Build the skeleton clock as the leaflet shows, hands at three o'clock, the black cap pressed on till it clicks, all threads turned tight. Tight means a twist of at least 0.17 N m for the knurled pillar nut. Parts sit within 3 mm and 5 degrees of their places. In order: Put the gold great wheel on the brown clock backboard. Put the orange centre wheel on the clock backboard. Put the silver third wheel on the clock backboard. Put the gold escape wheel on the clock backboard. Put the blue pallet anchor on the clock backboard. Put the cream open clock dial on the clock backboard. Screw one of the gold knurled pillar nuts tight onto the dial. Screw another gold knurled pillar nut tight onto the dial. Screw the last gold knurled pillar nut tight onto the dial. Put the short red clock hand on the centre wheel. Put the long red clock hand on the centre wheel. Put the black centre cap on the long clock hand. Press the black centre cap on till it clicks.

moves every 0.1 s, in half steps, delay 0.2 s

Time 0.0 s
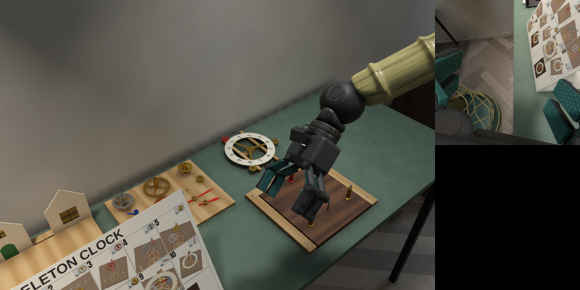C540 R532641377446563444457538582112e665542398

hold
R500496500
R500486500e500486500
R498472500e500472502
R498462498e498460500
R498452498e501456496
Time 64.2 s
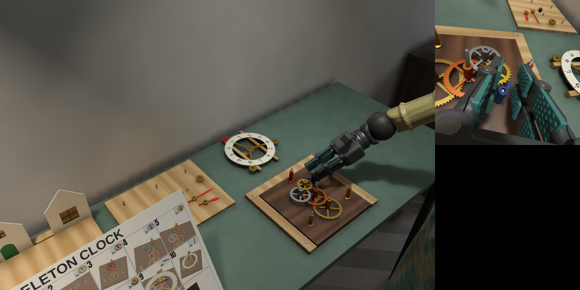C540 R575705466419553476472500596022e703597437

R501462498e518490489
R501474498
hold
R498498499
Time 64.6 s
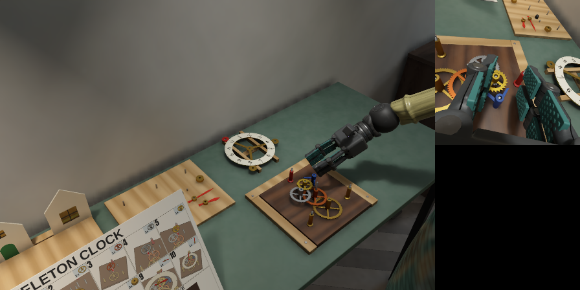C540 R575697466419553477472500596049e707594435

hold
hold
hold
hold
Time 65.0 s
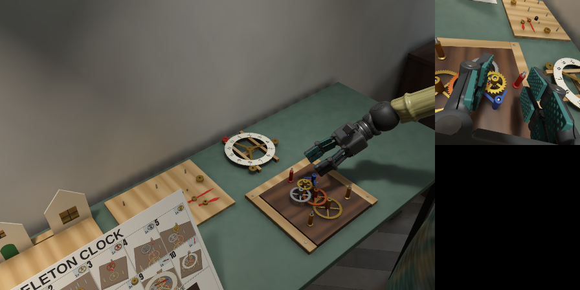C540 R575697466419553476472500596049e707593435

R498478499500502500500
R495458503501504496471
R480464517502512486500
R457480535503522478500
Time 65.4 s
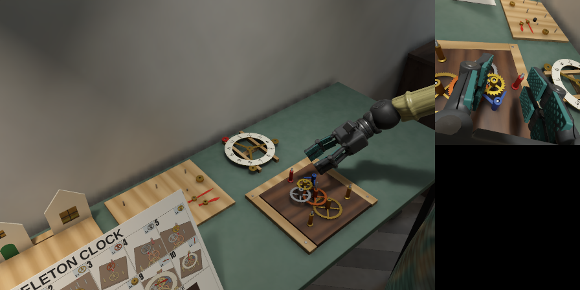C540 R575694466419553477473500596049e708592434

R443498551504526474500
R440510556505528472500
R443512553504526474500e376416550
R449512548502524475500e371418542
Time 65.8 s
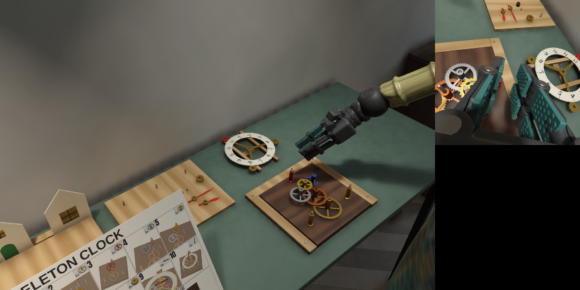C540 R566691475425566491489501599020e698580439

R454512546499524477500
R453512548499524477500
R451514547499522477500
R452512545499522477500
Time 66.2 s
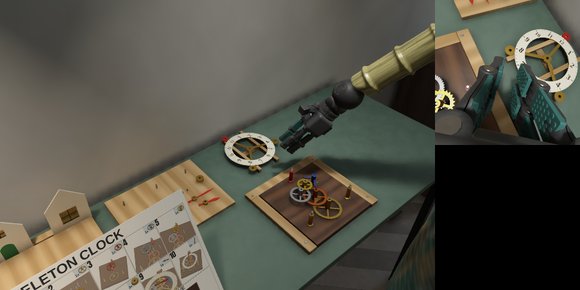C540 R555693486438578504507501600020e671563449

R452512543497524476500
R452512545497524478500
R449514547495524477500
R449514549493524475500
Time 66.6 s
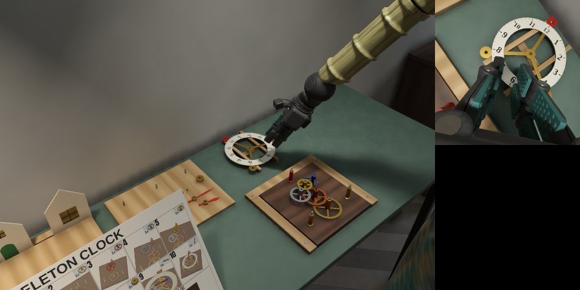C540 R545695495451586510522501598020e636549451

R444512551493526475500e330500468
R442512550491526476500e341520465
R444516551489526475500e352540465
R447520546490524480500e375554470
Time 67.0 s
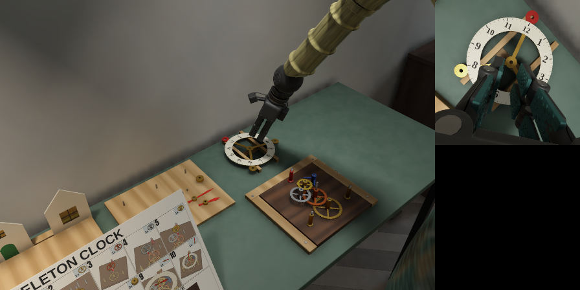C540 R533699507471595513542501591020e601546446

R459534535494516486500e415562483
R474544523498508493500
R489542509
R500532500
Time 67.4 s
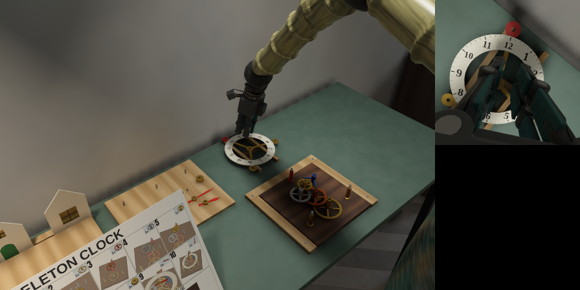C540 R522704516485598509555500584020e576557441

R501518498500500500500
hold
hold
hold
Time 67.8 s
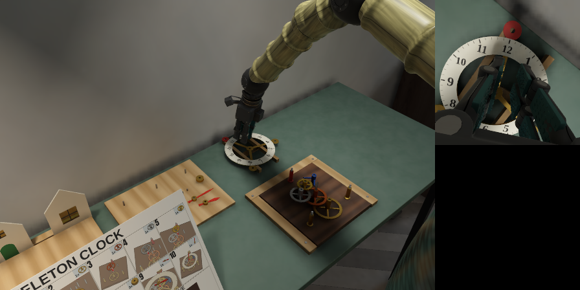C540 R521710517485598509555500583020e573564441

hold
hold
R503498499
hold
hold
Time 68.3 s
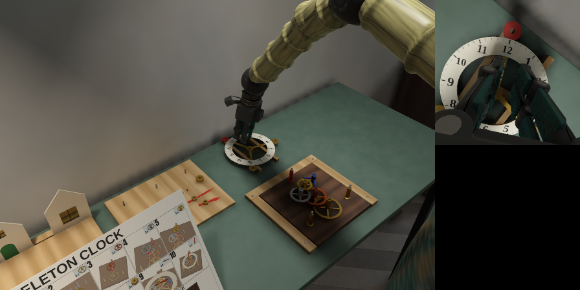C540 R521710517485598509555500583020e573564441

R500500500
hold
R500500500500500500495
R493506496
R487514489501498498500
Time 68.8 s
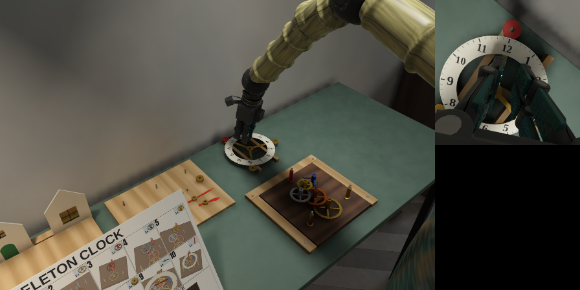C540 R522710517485598509555500583020e573564441

R487522489
R494526494
R499526497
R500522500
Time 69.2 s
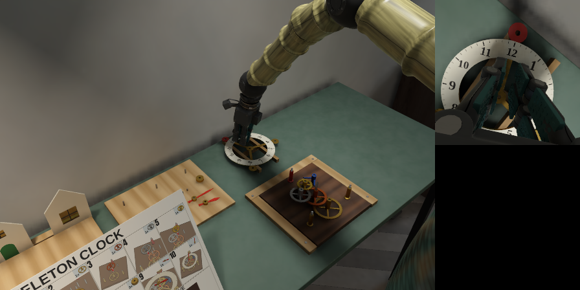C540 R520712515486599509554500584015e571566441

R500514500
hold
hold
R500506500500500500492
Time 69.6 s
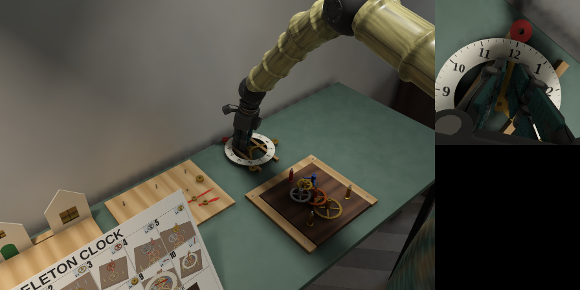C540 R520717515486599509554500584015e570570441

R500506500500500500492
R498504499500500500492
hold
hold
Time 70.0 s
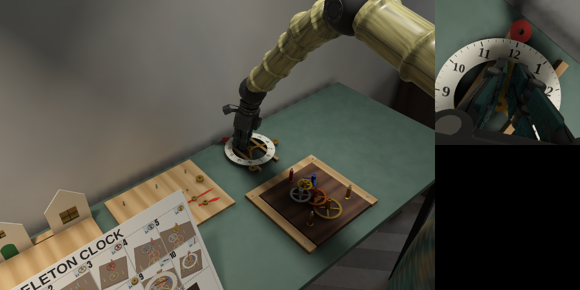C540 R520717515485598510554500584013e571570442

hold
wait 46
R499494497498496499500
R499482497498490499500
R500474500500480500500
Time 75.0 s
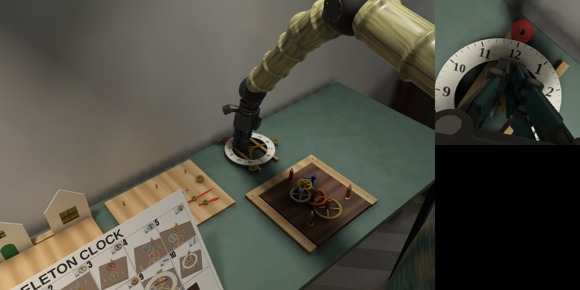C540 R520717515485598510554500584008e571570441

R500474500502470501500
R501474498500464500500
R499476497498462499500
R498478499498462499500e533498515
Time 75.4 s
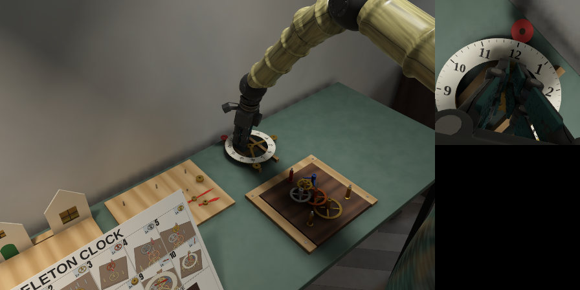C540 R519714515484598508541500591008e574567443

R501480498500462500500e533498515
R503478497500462500500e529498514
R502478492500462500500e524494510
R505480491500464500500e527492509
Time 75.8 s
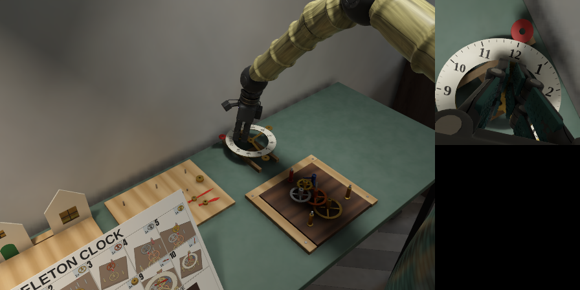C540 R520709515483598503513500599008e581566446

R506482487498464499500e525494508
R508484488498462499500e524500510
R510484489500462500500e525496508
R509486486500462500500e523496507
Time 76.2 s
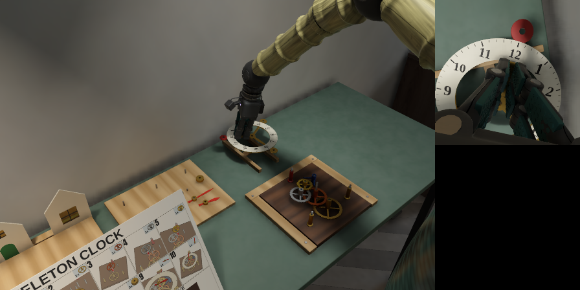C540 R521706514482598498488500599008e587565448

R511488485501462498500e519496506
R509490484501462498500
R511492485500462500500
R511492485500462500500
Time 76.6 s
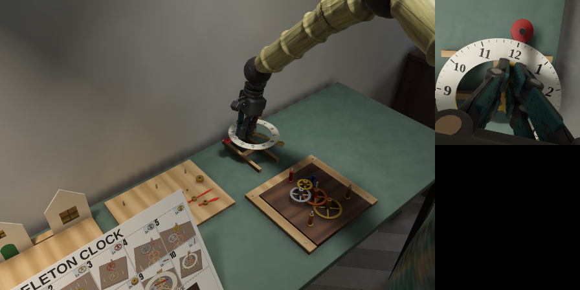C540 R523703511484598493456500590008e592564449

R514492483500462500500
R512492483500464500500
R511492485500464500500
R511494485501462498500
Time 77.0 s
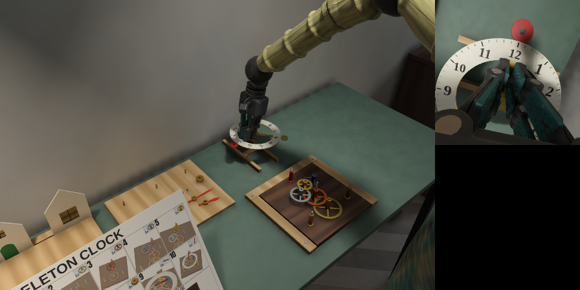C540 R526702508487598488432500573008e597564451

R511494485501462498500e513502504
R510494482500462500500
R513492485500462500500
R513492485501464498500
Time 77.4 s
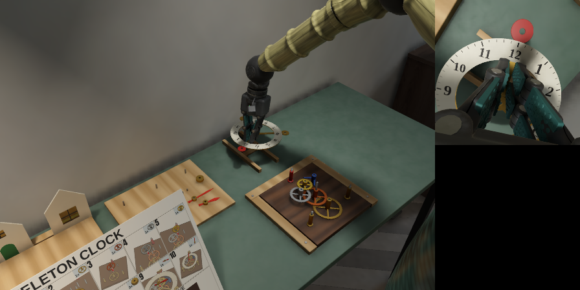C540 R528701505490598486416500554008e600564451

R512492483501464498500
R510492482500462500500
R511492485500462500500
R513494485500462500500
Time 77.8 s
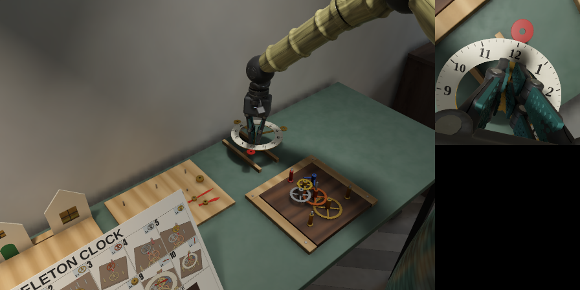C540 R531700501496598483403500524008e602563452

R511492485500462500500e514496502
R511492485501462498500
R513492485503464499500
R511492485502462501500
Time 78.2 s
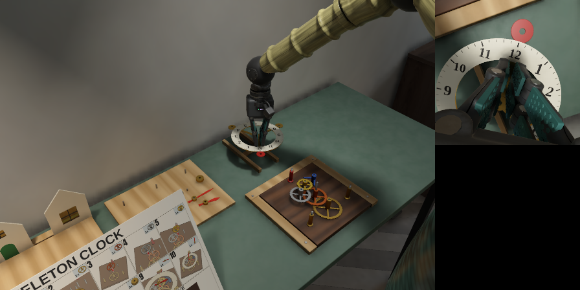C540 R534699498501598482400500494008e605562452

R511492485500462500500
R511492485500464500500
R511494485500464500500e512496502
R511494485500462500500
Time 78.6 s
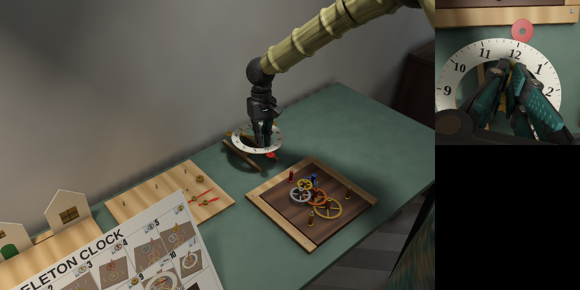C540 R537698495506598484406500465008e606560452

R513494485500462500500
R511492485502462501500
R511492485502464501500
R511492485500464500500
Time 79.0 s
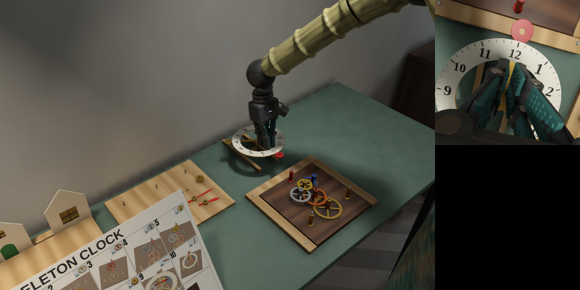C540 R539698492511598485420500440008e609559452

R511492487500466500500e513492500
R507494492500478500500
hold
hold
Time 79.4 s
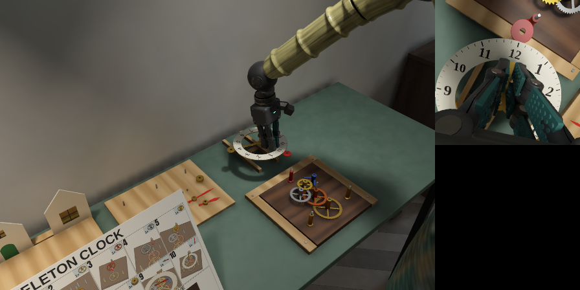C540 R542697489514598489440500420008e611557452

hold
hold
hold
R499496497
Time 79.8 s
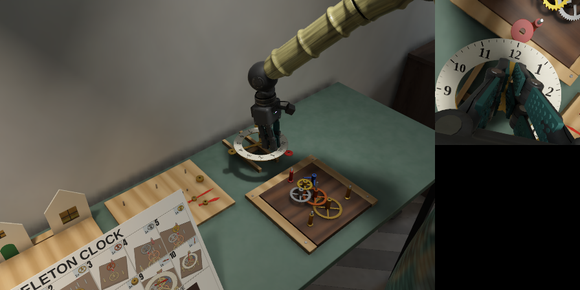C540 R542697489515598489442500418008e611557452

hold
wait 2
R504496493502482501500
R509494486501466503500
R512492483501462503500
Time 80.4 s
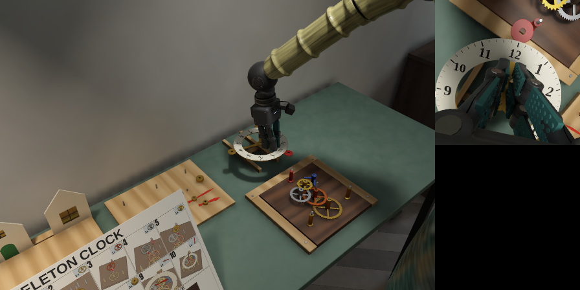C540 R542696488515598490444500417008e611557452

R511490485500462500500
R511492487500462500500e513492500
R511494485500462500500e519492500
R513492485500464500500e515490499
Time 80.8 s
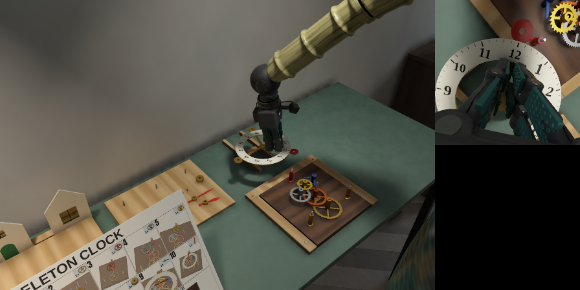C540 R545695485517598495470500404008e613554451

R513492485500464500500e513490498
R511492485500462500500e515490499
R509492484502462501500
R509492484501462503500
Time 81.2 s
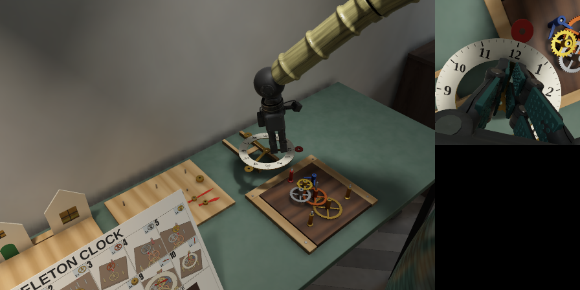C540 R548695482518598499499500400008e616552451

R511494485499464502500
R513494485500464500500
R511492487500462500500e517494499
R511492487500462500500e523494499
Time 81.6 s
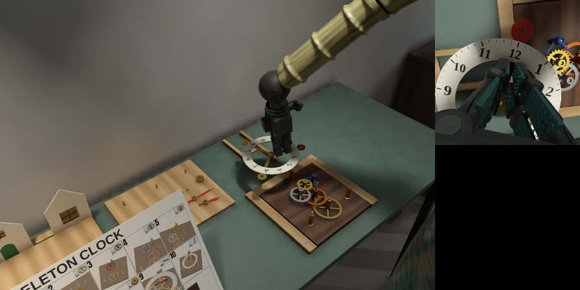C540 R550694479517598505528500404008e619549450

R512492483499464502500e521492499
R512492483499462502500e520490498
R511492485500462500500e520492498
R511494485498462499500
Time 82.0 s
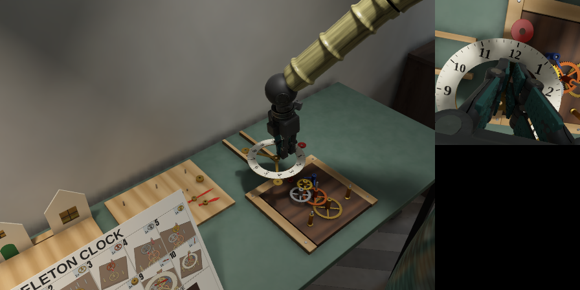C540 R552693476515598510554500416008e623547450

R511494485498462499500
R511494485499464502500
R511492485499464502500e526494498
R511492485500462500500e526494498
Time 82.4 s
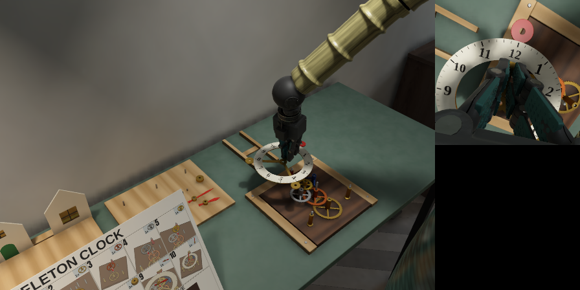C540 R555692473512598513577500436008e627545449

R511492485500462500500e524494497
R509492484499462502500e524494497
R509494484497462501500e524494497
R511494485498464499500e524496497
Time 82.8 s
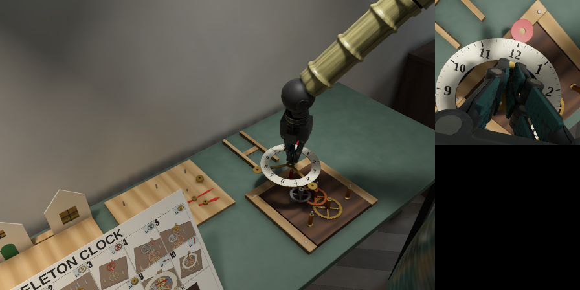C540 R557691470507598516592500460008e632543449

R511492485500464500500e527496496
R511492485499462502500e525496495
R512492483499462502500e525496495
R511492485500464500500e525496495
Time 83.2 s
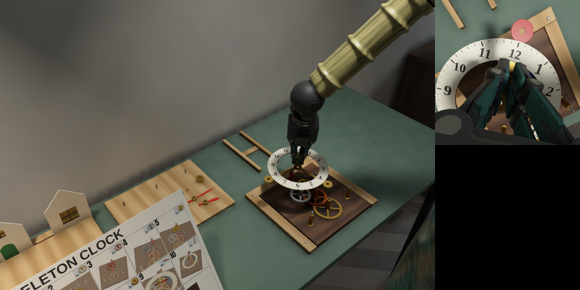C540 R560690467502598518599500488008e637542448

R511494485498464499500e525494495
R511494485498462499500e525494495
R509494484500462500500e525496495
R510494482500462500500e525498495
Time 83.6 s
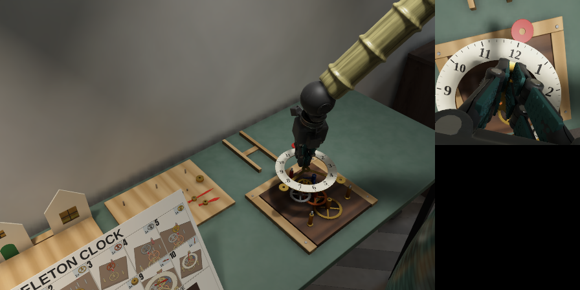C540 R563689464497598517598500518008e642541447

R511494485498464499500
R511496485497464501500
R511500485497466501500
R512512483500476500500
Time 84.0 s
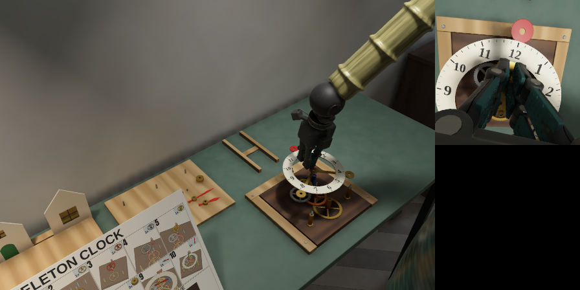C540 R565688461493598516591500542008e647540446

R512524483501486498500
R506530487e496522511
R501526496498498499500
R500516500
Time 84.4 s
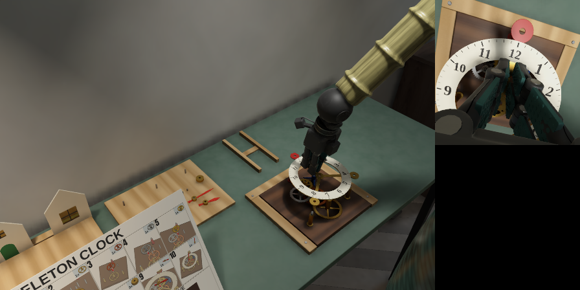C540 R568693457490598514580500559008e649540446

R501506498
hold
hold
R498500499497502497500
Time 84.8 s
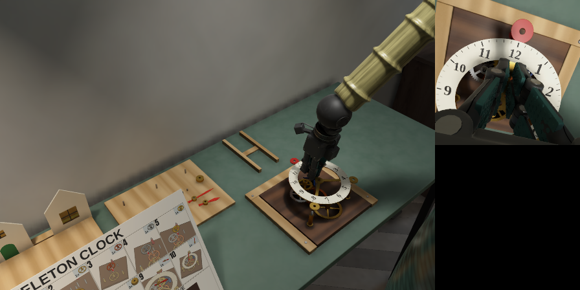C540 R568696457489598514580500560008e648544448

R496504501494502494500
R493506502494500494500
R494508500495500496500
R499510497
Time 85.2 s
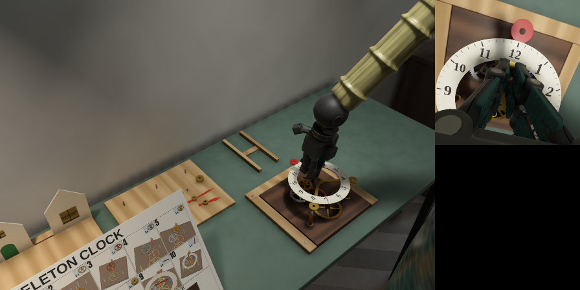C540 R567697458492599511581500559008e646544448

R501508498
R500504500
hold
hold
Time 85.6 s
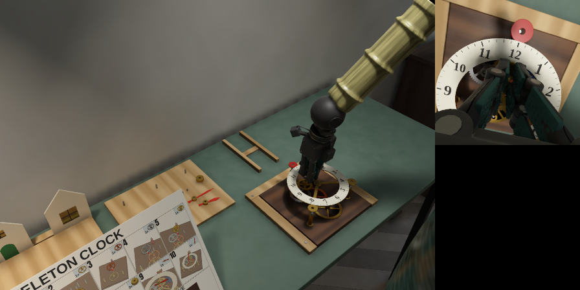C540 R567700458493599510581500559008e644545449

hold
R499488497498500499500
R499484497
R501494498
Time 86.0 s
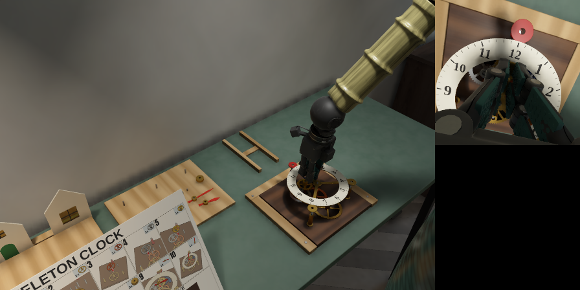C540 R567700458493599510581500559008e644546449

R501508498
R501516498
R500518500
R499516497
